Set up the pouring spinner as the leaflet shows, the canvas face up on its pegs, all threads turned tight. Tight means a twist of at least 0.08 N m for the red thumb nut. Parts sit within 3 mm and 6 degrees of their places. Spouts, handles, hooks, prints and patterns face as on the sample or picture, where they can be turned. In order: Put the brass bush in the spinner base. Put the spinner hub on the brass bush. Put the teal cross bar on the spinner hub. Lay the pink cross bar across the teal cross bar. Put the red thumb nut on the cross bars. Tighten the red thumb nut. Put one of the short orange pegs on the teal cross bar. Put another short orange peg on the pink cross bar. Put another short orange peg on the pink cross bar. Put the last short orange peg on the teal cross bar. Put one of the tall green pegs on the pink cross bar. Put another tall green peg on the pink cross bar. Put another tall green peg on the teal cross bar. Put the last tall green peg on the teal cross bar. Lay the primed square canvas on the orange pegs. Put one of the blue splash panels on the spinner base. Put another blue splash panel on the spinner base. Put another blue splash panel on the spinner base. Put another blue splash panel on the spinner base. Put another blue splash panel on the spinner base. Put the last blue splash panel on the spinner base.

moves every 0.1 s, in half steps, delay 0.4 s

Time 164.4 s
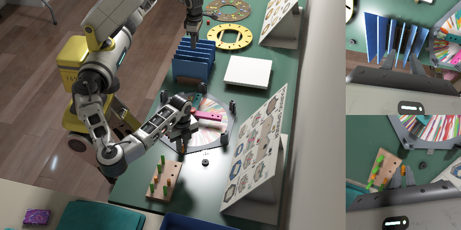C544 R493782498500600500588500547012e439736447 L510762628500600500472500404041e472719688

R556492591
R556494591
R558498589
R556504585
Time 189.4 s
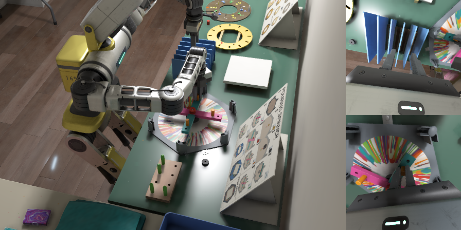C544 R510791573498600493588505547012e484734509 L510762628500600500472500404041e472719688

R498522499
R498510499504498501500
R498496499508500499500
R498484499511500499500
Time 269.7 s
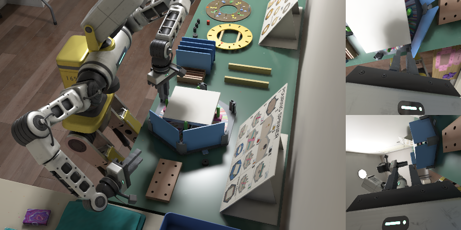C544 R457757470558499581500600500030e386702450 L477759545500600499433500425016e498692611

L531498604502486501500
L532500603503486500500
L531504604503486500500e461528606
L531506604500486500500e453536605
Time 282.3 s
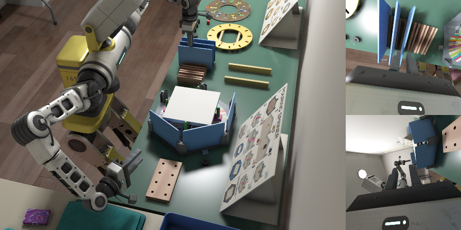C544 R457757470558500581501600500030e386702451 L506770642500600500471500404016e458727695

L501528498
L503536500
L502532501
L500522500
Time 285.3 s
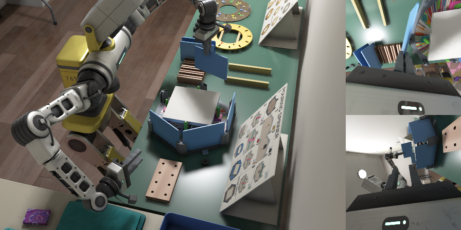C544 R457757470558500581500600500030e386702451 L523755598500600500437500422003e492702663

L503518500
L502510501
L500504500
hold
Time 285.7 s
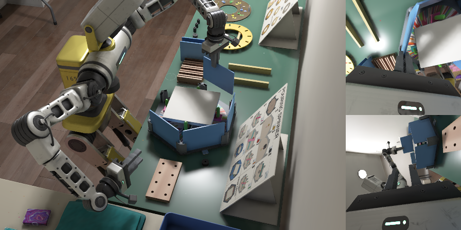C544 R457757470558500581500600500030e386702450 L529758582500600500427500431003e499702648

hold
hold
L500508503498502499500
L499518504
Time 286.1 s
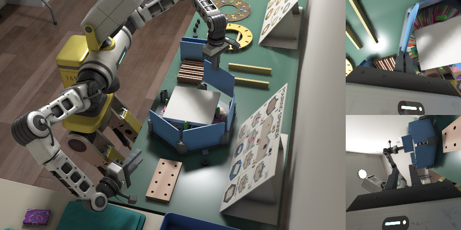C544 R457757470558500581500600500030e386702450 L529761582500600500427500431003e500702648

L499526504
L499528502
L500524500
L500518500
hold
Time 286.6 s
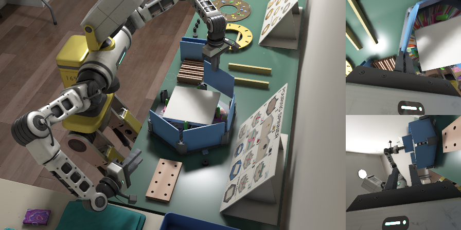C544 R457757470558500581500600500030e386702450 L529763583500600500427500432003e500703649

hold
hold
L500508500
L500520500
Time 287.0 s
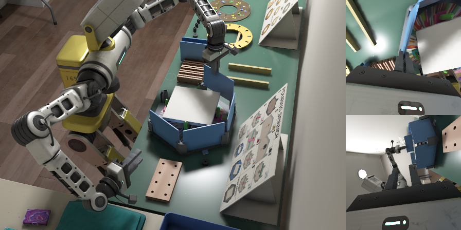C544 R457757470558500581500600500030e386702450 L529768583501600499427500432003e501706649

L500536500
L500546500
L500540500e505510494
L500526500e502506497
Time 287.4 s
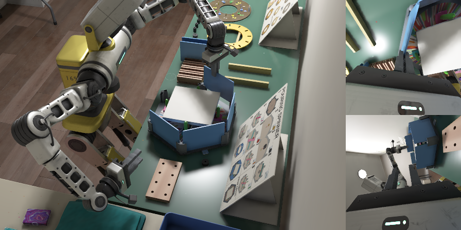C544 R457757470558500581500600500030e386702450 L529769583501600499427500432003e501706649

Le501502498
L500504500500500500513
L500502500
hold
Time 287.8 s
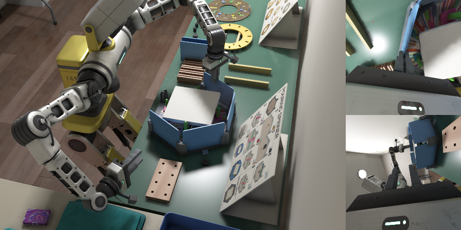C544 R457757470558500581500600500030e386702450 L529778583500600500427500432003e502709649

hold
L500496500
L500486500
L499470502
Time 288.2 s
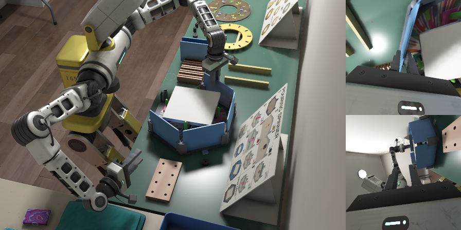C544 R457757470558500581500600500030e386702450 L529779583500600500427500432016e502710648

L497450510500498500500
L495436524500494500500
L484440553500488500500
L474454583500482500500e455484576
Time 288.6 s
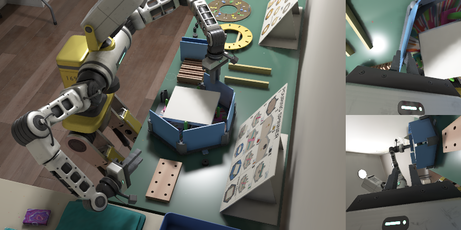C544 R457757470558500581500600500030e386702450 L529777583500600500427500432016e502709649

L469472603500478500500e445496589
L469484607502476501500e441512591
L469494610502476501500e436524587
L469500610502476501500e430532585
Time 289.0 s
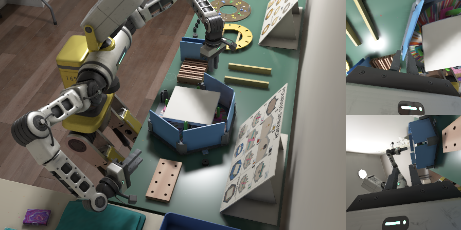C544 R457757470558499581500600500030e386702450 L526765591501600500431500427016e498705655

L467506609502476501500
L469510607502476501500
L469514607500478500500
L470516605500478500500
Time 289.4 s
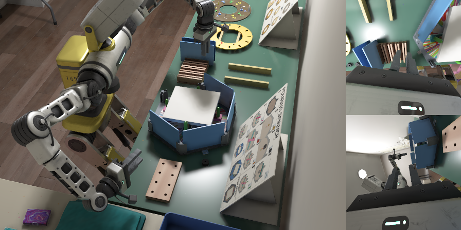C544 R457757470558499581500600500030e386702451 L520761613501600499445500417016e485707674

L474520591502480501500
L480524573503484500500
L486524547503490500500
L491520528502494501500
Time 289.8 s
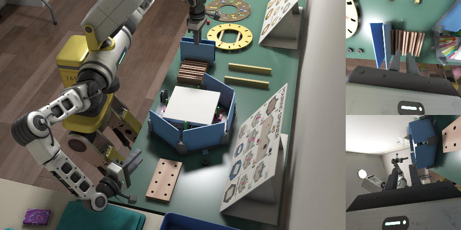C544 R457757470558499581501600500030e386702450 L513764636501600499460500408016e468718689

R500500500 L497514513
L500508503
hold
hold
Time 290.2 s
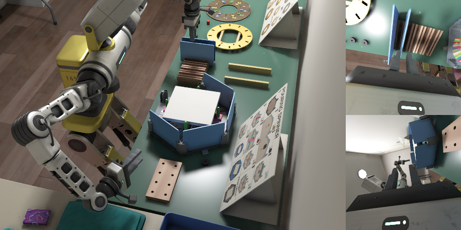C544 R457757470558500581501600500030e386702450 L509768650501600500470500405016e455728696

L500500500
hold
hold
L502508501
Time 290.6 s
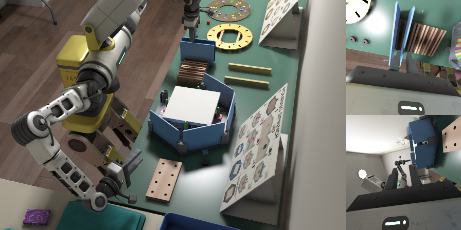C544 R457757470558500581500600500030e386702450 L508770651500600500470500405016e454729696

L503516500
L501528498
L501536498500498500500
L500534500
L500524500
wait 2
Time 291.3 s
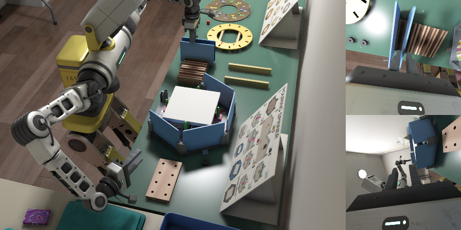C544 R457757470558500581500600500030e386702450 L509773650500600500470500405016e454730696

L500500500
L500500500498500499484
hold
hold
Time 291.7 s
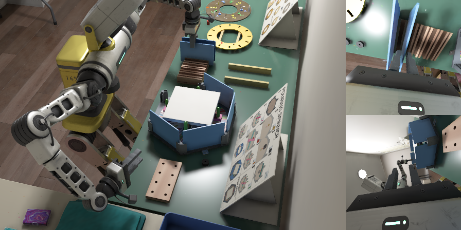C544 R457757470558500581500600500030e386702450 L509778650500600500471500404016e453730696

hold
L500492500
L500478500500500500500
L500456500
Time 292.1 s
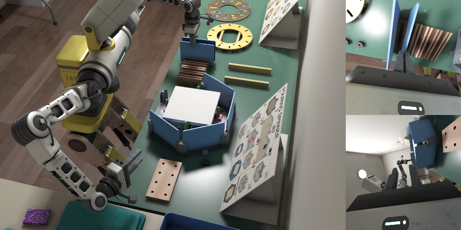C544 R457757470558500581500600500030e386702450 L509778650501600500471500404003e453731696

L501432498
L492422484500508500500
L480430460500522500500
L471444440500534500500
L465458430500538500500
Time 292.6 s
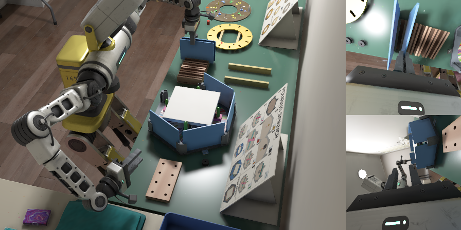C544 R457757470558500581500600500030e386702450 L509774651500600500471500404003e454730696

L462468428500538500500e531458483
L462476428500540500500e532456481
L462480428500540500500e535456477
L463484426499540502500e539456472
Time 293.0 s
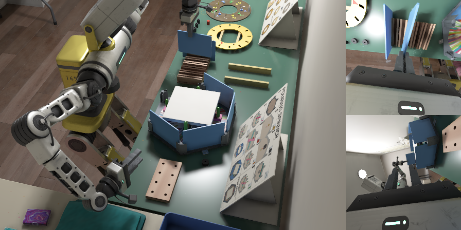C544 R457757470558500581500600500030e386702450 L505759643500600500458500409003e459725694

L465486428499540502500e540452468
L463486426499540502500e540448460
L463488426500538500500
L463490426498538499500
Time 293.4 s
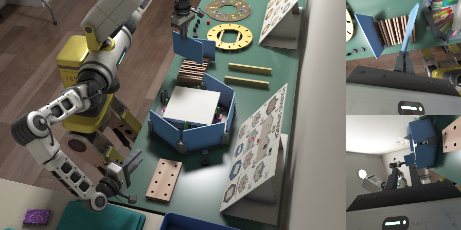C544 R457757470558500581500600500030e386702451 L497754628501600500433501425003e466716690

L463492426497540500500
L465494428499540502500
L465496428500540500500
L463498426498540499500e536458427
